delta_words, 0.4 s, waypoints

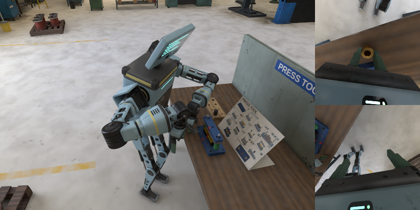R 105 773 711, 1 100 0, -46 1 -89, 110. L 244 1051 1102, 0 100 0, 36 0 93, 35. Base. Camera 1087, 0 60 80, 100 0 0

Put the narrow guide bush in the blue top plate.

R right 0 L right 21 up 85 near 26 ccw 4 close 10 B500500500
